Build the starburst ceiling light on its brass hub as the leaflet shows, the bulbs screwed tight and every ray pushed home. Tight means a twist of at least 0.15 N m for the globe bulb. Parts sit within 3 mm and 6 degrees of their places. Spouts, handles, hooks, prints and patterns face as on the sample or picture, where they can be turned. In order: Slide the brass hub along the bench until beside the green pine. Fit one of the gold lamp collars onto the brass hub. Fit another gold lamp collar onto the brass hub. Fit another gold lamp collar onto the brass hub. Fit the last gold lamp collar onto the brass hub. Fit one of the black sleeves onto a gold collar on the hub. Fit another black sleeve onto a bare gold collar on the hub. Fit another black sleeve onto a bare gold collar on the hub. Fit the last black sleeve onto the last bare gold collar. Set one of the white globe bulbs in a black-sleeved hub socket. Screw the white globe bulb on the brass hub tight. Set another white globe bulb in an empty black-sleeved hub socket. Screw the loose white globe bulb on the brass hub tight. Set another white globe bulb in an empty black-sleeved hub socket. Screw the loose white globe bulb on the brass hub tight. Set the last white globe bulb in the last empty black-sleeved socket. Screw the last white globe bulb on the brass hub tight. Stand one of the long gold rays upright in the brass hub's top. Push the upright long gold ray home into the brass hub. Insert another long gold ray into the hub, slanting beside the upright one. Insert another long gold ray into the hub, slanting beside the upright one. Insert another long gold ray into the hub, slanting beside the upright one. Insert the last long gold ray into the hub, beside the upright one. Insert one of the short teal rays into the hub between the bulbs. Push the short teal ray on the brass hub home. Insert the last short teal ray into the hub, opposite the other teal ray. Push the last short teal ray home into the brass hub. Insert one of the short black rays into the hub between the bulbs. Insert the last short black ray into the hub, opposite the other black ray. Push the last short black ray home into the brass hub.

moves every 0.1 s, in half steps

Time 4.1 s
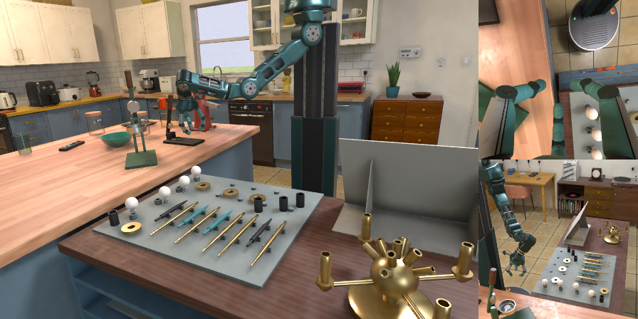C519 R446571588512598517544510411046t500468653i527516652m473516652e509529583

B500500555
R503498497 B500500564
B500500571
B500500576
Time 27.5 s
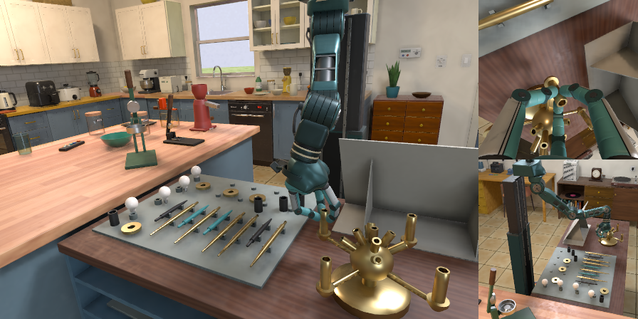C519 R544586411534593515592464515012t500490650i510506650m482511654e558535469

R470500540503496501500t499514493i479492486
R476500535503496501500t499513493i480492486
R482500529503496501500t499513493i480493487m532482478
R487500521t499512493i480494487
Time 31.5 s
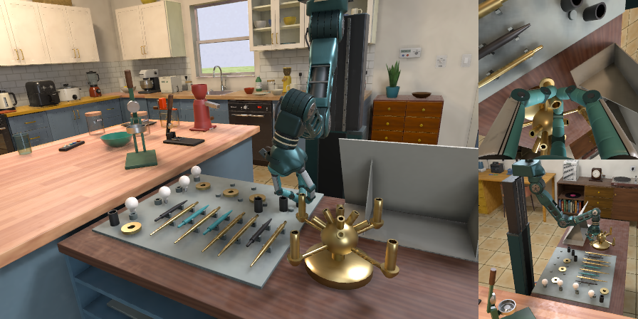C519 R538586435535593512593465504008t500489650i504503647m482510653e558549486

R518502494t498515492i493508499m531478475
R523502491499500498500t498515492i493507499m531478475
R524502490499502498500t498515493i485492489m532481477
R526502489t498515493
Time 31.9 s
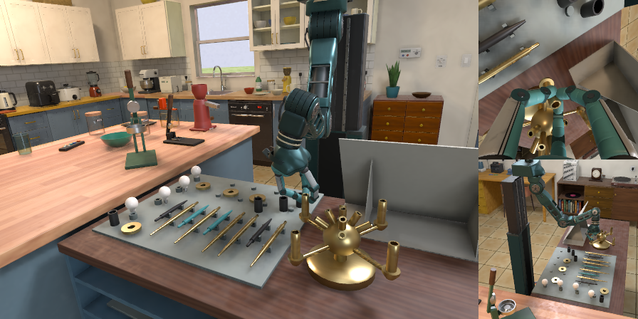C519 R541586435535593511593464503007t500488651i503502647m483510652e559549486

R523502489t497515492i492495494m531480476
R515500486t500518490i489493491m520489487
hold
Rt500497502i508505507m495503504
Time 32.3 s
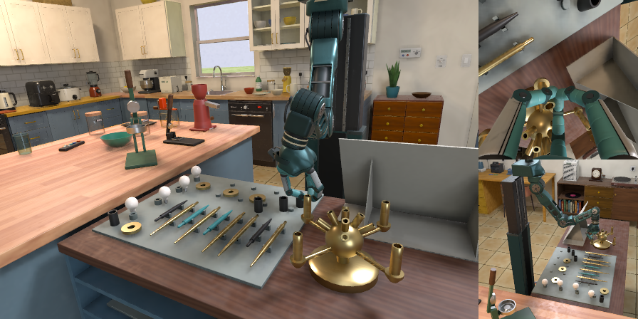C519 R544586434535593511593464503000t500491650i502501646m492504649e560550486

R503500494500500500500t500500503i506503507m498501504
Rt500501502i505503506m500500503
Rt500504500i499499502m503498501
R502502496t500506499i496498500m505497500
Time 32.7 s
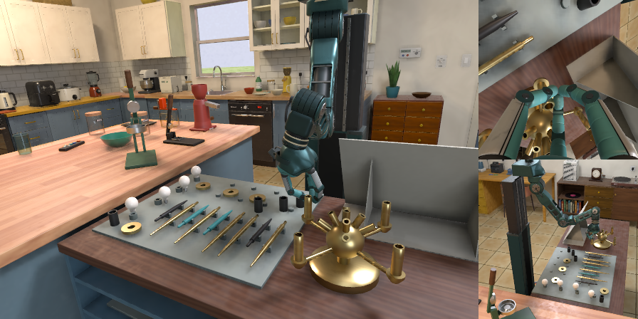C519 R544586433535593511593464503003t500491653i508504653m491505653e560549485

Rm505497500
Rt500503500i498499500m503498500
R500500500t500490501i509505501m492505501
R499498503t500476500i524514500m476514500
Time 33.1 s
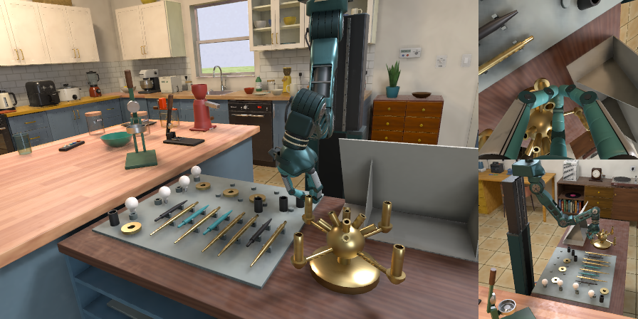C519 R544586433535593511593464503003t500490654i509505654m491505654e560550486

Rt500467499i531518498m469518498
R498500501500498500500t500472498
hold
R500496500498498501500
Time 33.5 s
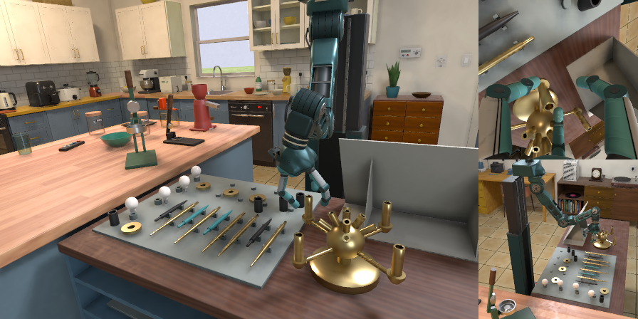C519 R544586434535593511593464504071t500455653i538522652m462522652e560550486

R500488500495496503500
R501476502490490506500i501501500m499501500
R501462502483482507500
R499456503477482509500
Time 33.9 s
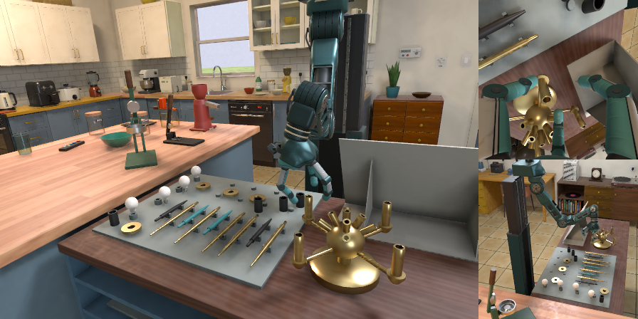C519 R544581434531595507594468513076t500453652i540523652m460523652e561551488

R494464506474500506500
R490482511470522501500
R484504512470540497500
R483520515470548492500
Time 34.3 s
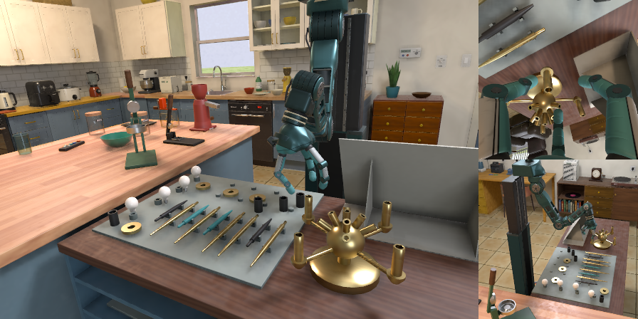C519 R542577435528595483596473508076t500453652i540523652m460523652e562556496

R486524515471552489500
R487520517471552487500
R488512519473554486500
R489508520474554487500
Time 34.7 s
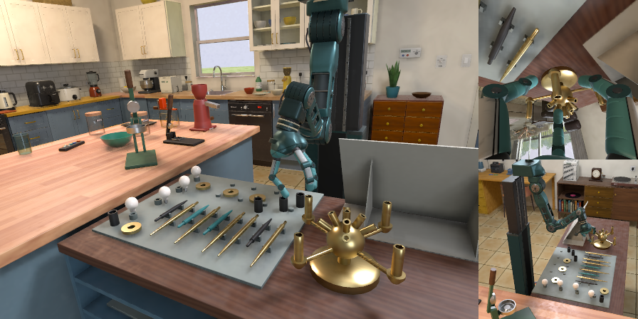C519 R539581437524585454590463478076t500453652i540523652m460523652e565561509

R491502519476554486500
R490498522477554484500
R491496524478554483500
R491494524481554483500
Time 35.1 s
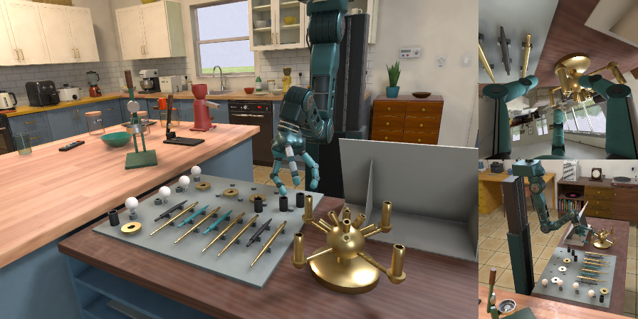C519 R536580441510573433571448453076t500453652i540523652m460523652e570564520

R491494524481556483500
R491494524481556483500
R489492525483556482500
R486492524483556482500
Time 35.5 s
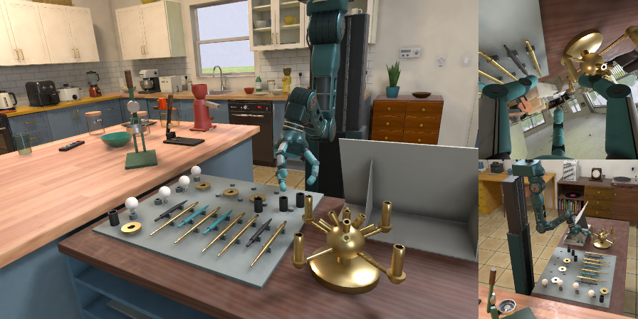C519 R533578446489564424541433438076t500453652i540523652m460523652e574565528

R485496522481554483500
R485498522481554483500
R485498522478556483500
R483498522478556483500
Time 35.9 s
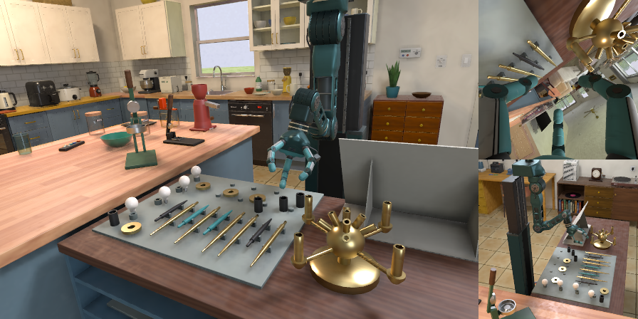C519 R530577451465555424506421439076t500453652i540523652m460523652e578565534

R484500523479554484500
R484502523479554484500
R484504523478556483500
R484502523478556483500
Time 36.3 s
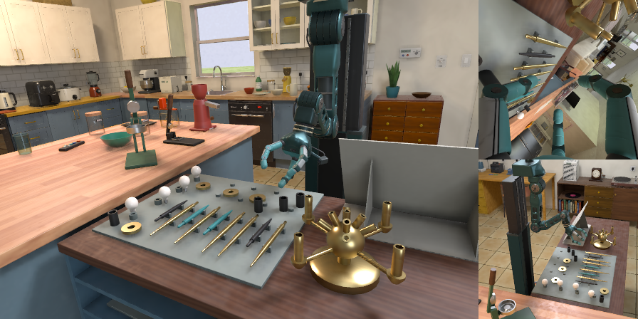C519 R525577456443550435475414456076t500453652i540523652m460523652e580565538

R485502525478554483500
R486502524478554483500
R488504523478554483500
R491504524478554483500
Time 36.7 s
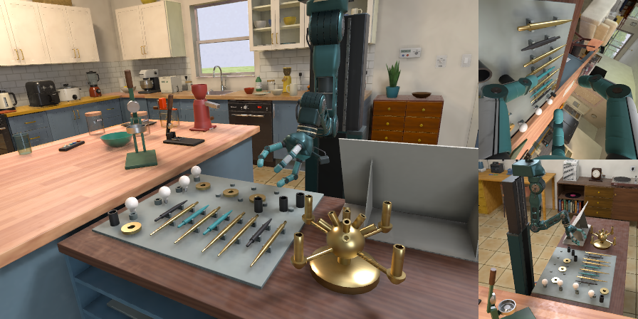C519 R522578462427549453452414485076t500453652i540523652m460523652e580564540

R491502524477554481500
R492502521477554481500
R492502521477554481500
R493504520476554479500
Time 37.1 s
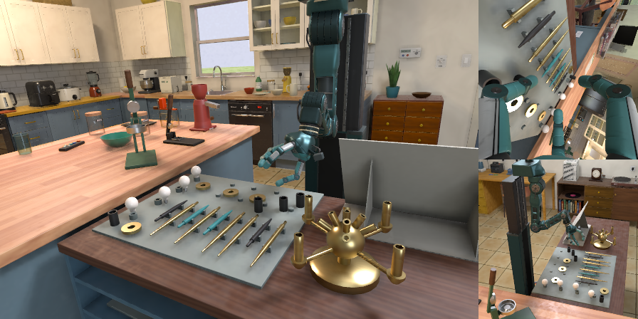C519 R520579467420554475441422520076t500453652i540523652m460523652e579565539

R494504522476552479500
R494504522478552478500
R493504520478552478500
R492504521478552478500
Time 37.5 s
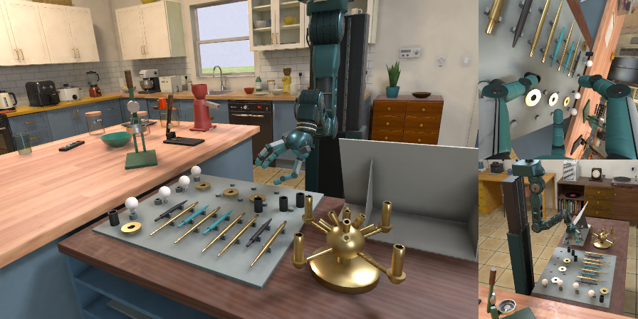C519 R519580472424564496444437555076t500453652i540523652m460523652e578565536

R492506521478552478500
R491506519476552479500
R491506519476552479500
R490506522477552476500
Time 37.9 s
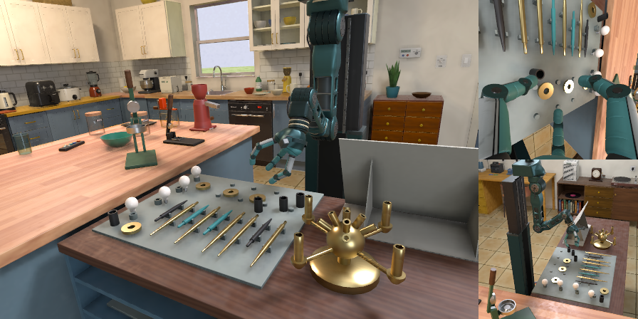C519 R517582477436576511462457582076t500453652i540523652m460523652e577565533

R489506520477552476500
R487506521477552476500
R487506521477550476500
R487506521477550476500
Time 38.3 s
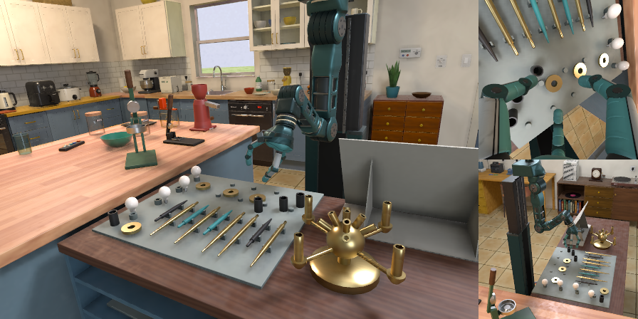C519 R516583482457589517491477597076t500453652i540523652m460523652e575565530

R488506523477550476500
R486506524476550475500
R485504525476550475500
R484504523479550475500
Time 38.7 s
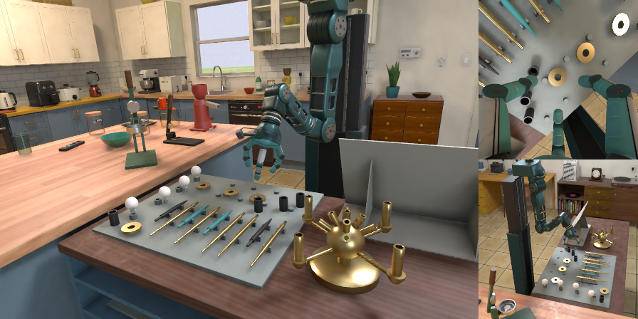C519 R513585487480597512524493597076t500453652i540523652m460523652e573565529

R485504522480546477500
R489504520481540479500
R493504516484532484500
R494504510489522490500
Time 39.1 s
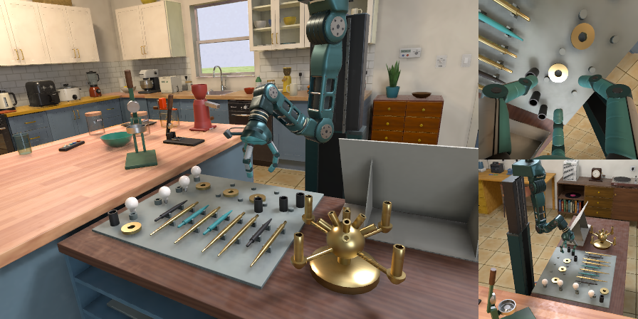C519 R511585490497600503549499587076t500453652i540523652m460523652e571565529

R497502506
R499500503499504498500
hold
hold
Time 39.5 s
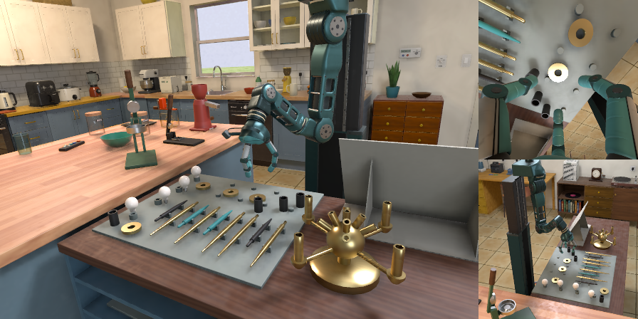C519 R511586491500600499556500583076t500453652i540523652m460523652e571565529

R500502500
R500512500e500512500
R500530500e500530500
R502544499e500542500
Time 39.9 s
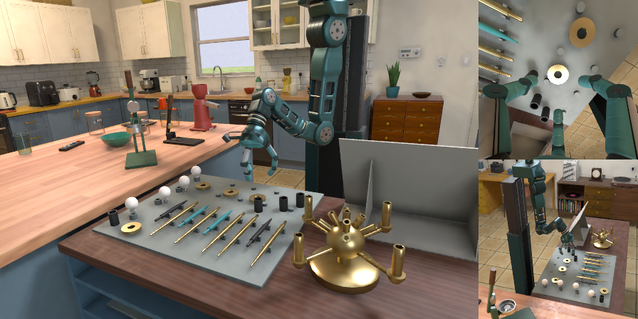C519 R511590491500600499556500583076t500453652i540523652m460523652e571567529

R502550499e503544501
R500548500e503544501
R500538500e496542498
R500522500e494532497
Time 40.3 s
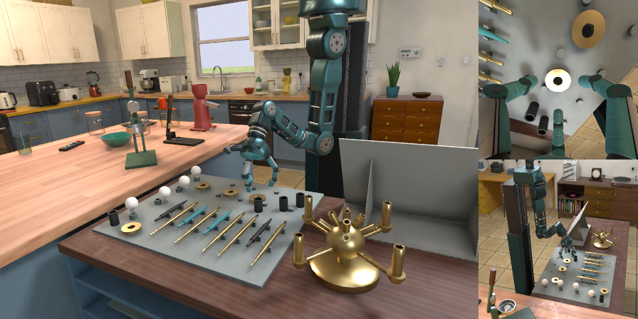C519 R511599491500600499556500583076t500453652i540523652m460523652e571577529

hold
hold
hold
R500500500
hold
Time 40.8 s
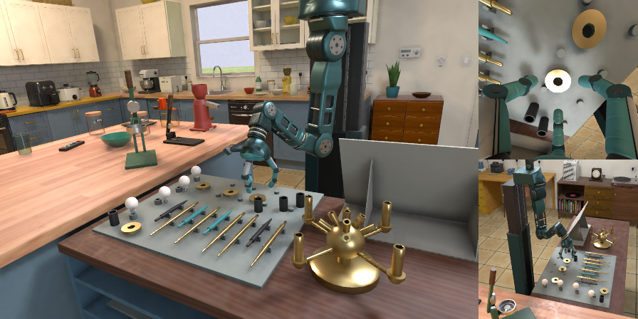C519 R511600491500600499556500583076t500453652i540523652m460523652e571579529

R500508500
R498518501503500501500
R500524500
R502524499
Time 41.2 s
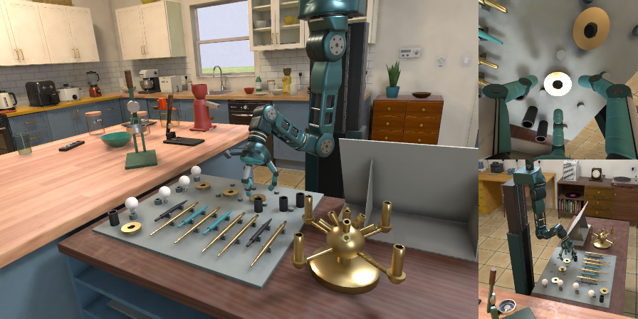C519 R511603491500600501556499583076t500453652i540523652m460523652e572579530

R502516499
R500508500
hold
hold
hold
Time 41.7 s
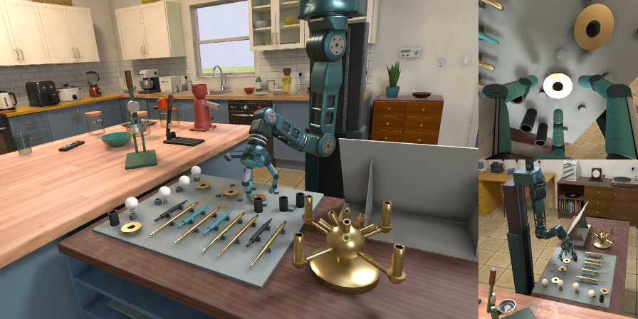C519 R511605491500600501556499583076t500453652i540523652m460523652e573579530

R500504500
R500510500
R499516498
R499520498498500501500
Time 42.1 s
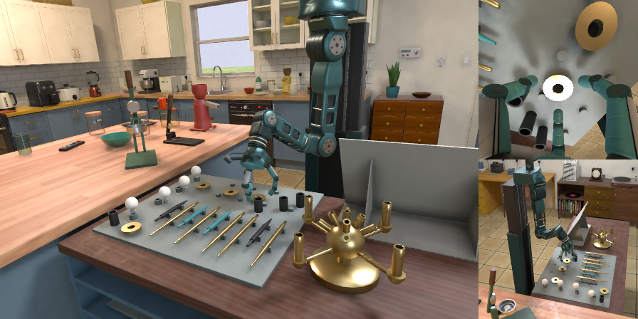C519 R511607491500600501556500583076t500453652i540523652m460523652e574579531

R500520500
R500520500
R500516500
R502512499
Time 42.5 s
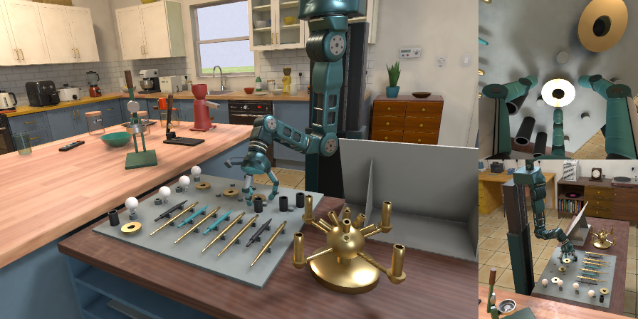C519 R511611491500600500556500583076t500453652i540523652m460523652e576579532

R500506500
hold
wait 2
Rt500505500i496498500m504498500
hold
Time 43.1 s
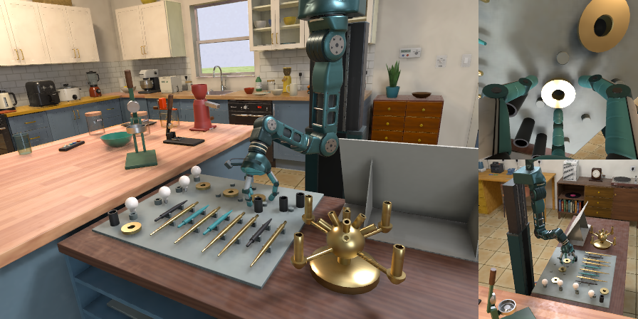C519 R511612491500600500556500583074t500455652i539523652m461523652e576579532

Rt500505500i496498500m504498500
R500500500500498500500t500505500i496498500m504498500
Rt500505500i496498500m504498500
Rt500505500i496498500m504498500
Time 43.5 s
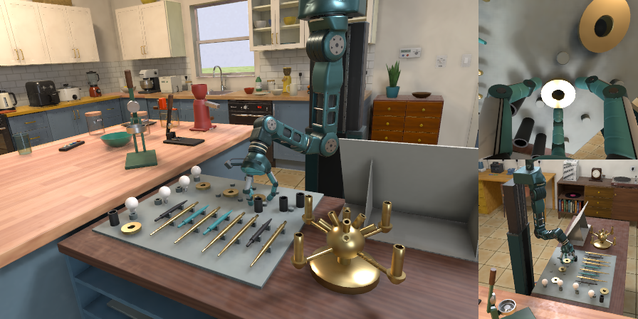C519 R511612491499600500555500583064t500461652i535520652m465520652e576579532

Rt500505500i496498500m504498500
Rt500505500i496498500m504498500
Rt500505500i496498500m504498500
Rt500500499i496498500m499500500
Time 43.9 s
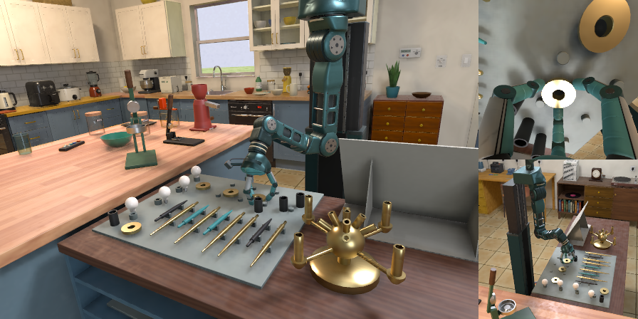C519 R511612491499600500555500583053t500467653i530518652m469518653e576579532

Rt500504499i495497499m506497499
R500498500t500513496i485491495m517490494
R500484500t500521492i476486489m526485488
R501466497t500522491i474485487m527484487
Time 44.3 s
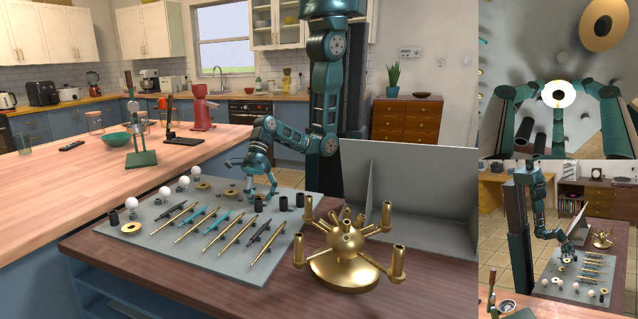C519 R511610491500600500555500583050t500468652i529517652m470517652e576579532

R502444492
R504430479499496498500
R506428450500488496500
R512436421500482493500
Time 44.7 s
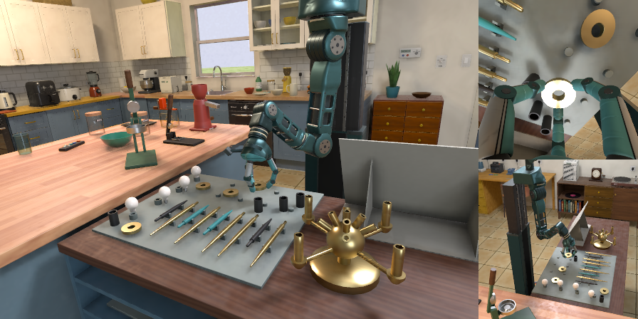C519 R512597486500600499552500585049t500468652i528516652m471517652e568578527

R518448404500480493500
R523458396500480493500
R526464394499480494500
R527468396499478494500
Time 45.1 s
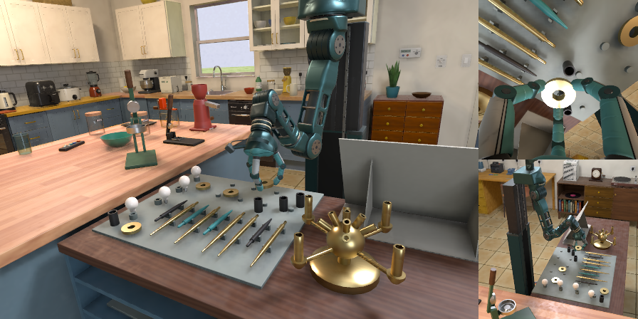C519 R516588465505600500539498592049t500468652i528516652m471517652e556574513

R529468395499478494500
R529468395499478494500
R529470395499478494500
R532470396499478494500
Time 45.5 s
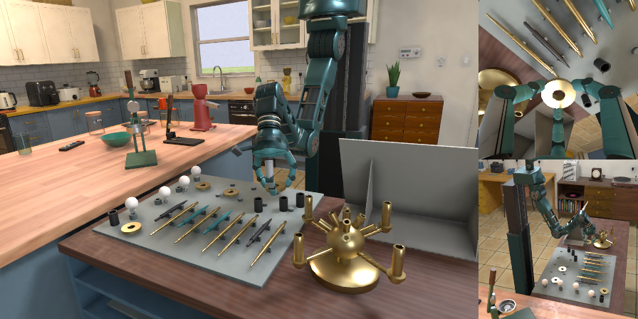C519 R523581443509600502523496597049t500468652i528516652m471517652e551567498

R533466397499478494500
R533464397499480494500
R535464398499480494500
R541464400499480494500
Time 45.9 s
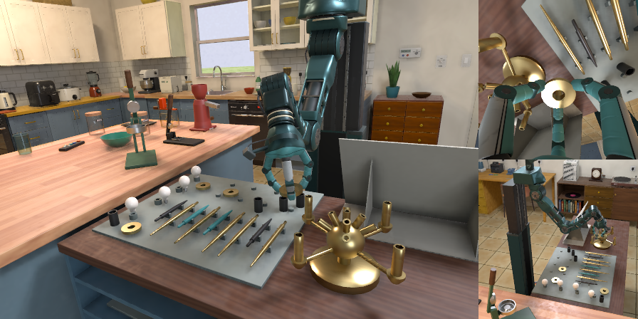C519 R529575423513599504509495599049t500468652i528516652m471517652e548557481

R542466401500480496500
R545470402498480497500
R549474402496478498500
R555480403496476500500
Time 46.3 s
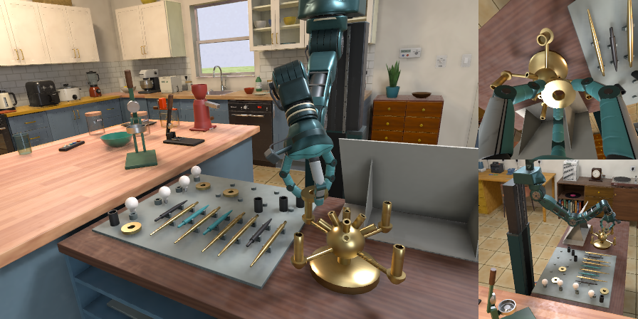C519 R540567400516599506492495600049t500468652i528516652m471517652e550543467

R565488409494474506500
R573496415493476509500
R584504425491478512500
R589510434490480515500
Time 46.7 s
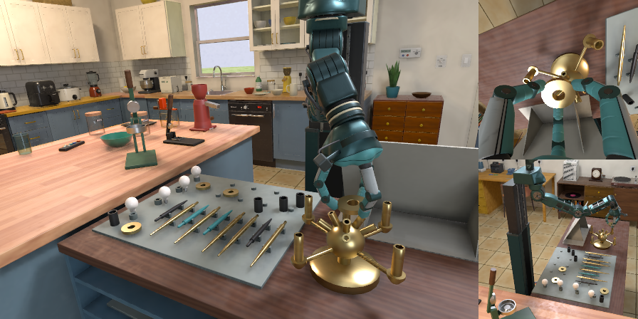C519 R555566382510599506475497597049t500468652i528516652m471517652e559530456

R585524448490484515500
R575536461491488512500
R547546477492492507500
R520544491
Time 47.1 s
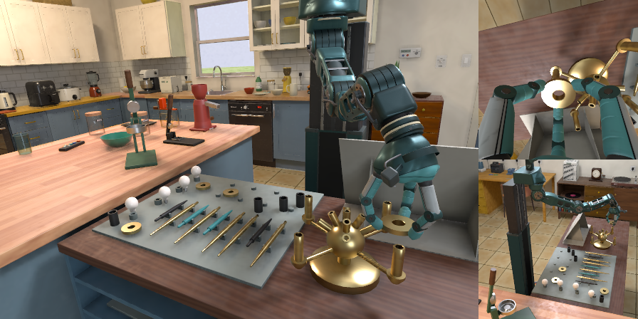C519 R570573373501600501465500594049t500468652i528516652m471517652e569528454

R502528499498500501500
hold
hold
R500500500
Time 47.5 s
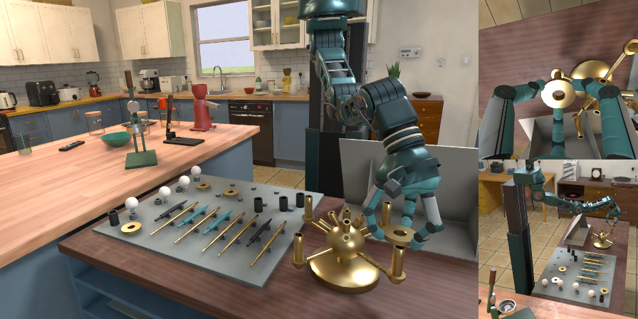C519 R570576373500600500465500594049t500468652i528516652m471517652e570529454

hold
hold
R498506497
R497512495499500503500
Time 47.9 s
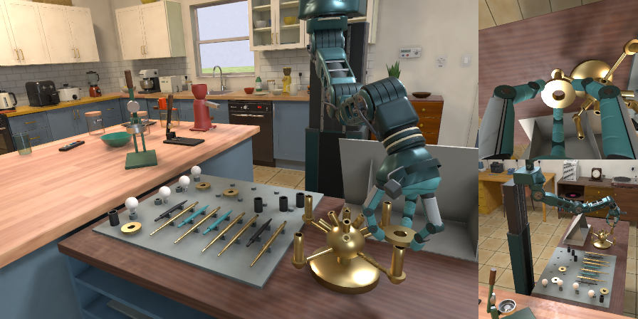C519 R570577372500600500465500594049t500468652i528516652m471517652e570529454

R500516496
R501518497
R502522499
R500526500
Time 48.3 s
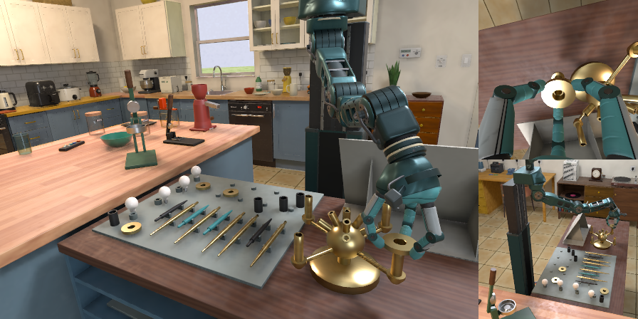C519 R570581372499600500465500594049t500468652i528516652m471517652e570528454

R500534500
R500542500
R500544500
R500540500t500521492m526483487
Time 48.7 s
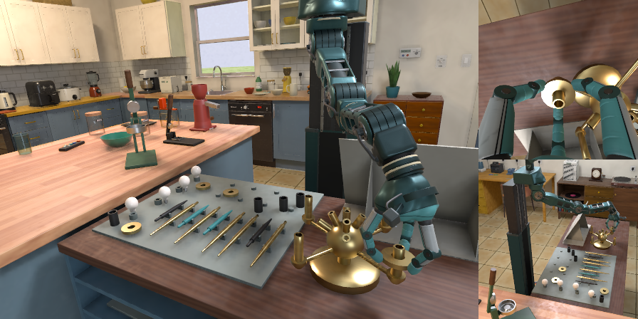C519 R570589372499600500465500594049t500468652i528516652m471517652e570529454

R500530500m526483487
R500520500m526483487
Rm526483487
Rm526483487
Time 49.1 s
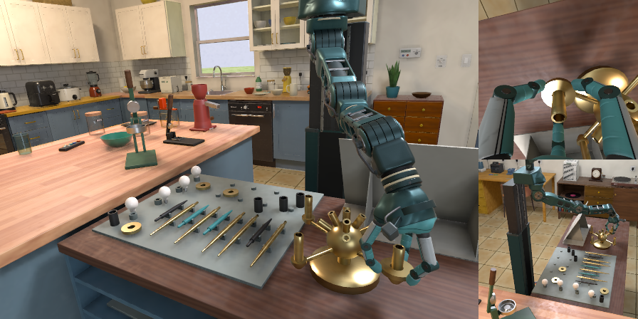C519 R570594372499600500465500594049t500468652i528516652m471517652e570528454

Rm526483487
R500500500501500502500m526483487
Rm526483487
R500500500m526483487
